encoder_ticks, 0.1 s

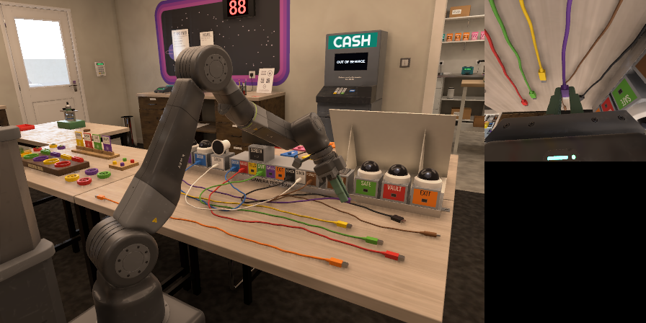R joints 16 40 77 -34 56 86, 586 -318 69, 4 -49 -87, 100 9 0, 14. Torso joints 299. Base. Camera -304 -561 453, 80 53 -29, 55 -84 -3
2233,2504,2926,1663,2685,3025,14,299,0,0,2048

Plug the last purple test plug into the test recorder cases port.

2187,2469,2955,1675,2638,2922,0,299,0,0,2048
